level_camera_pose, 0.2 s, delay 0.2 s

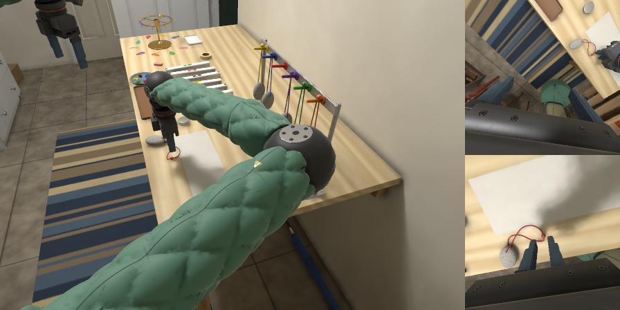R -195 629 755, 1 100 0, 33 0 -94, 22. L -457 371 829, 0 100 0, 81 0 -59, 110. Camera 688, 0 66 75, 100 0 0
R451657439501600500533500406022 L386593457500600500581500441110

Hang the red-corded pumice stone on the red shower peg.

R451658439500600500533500406022
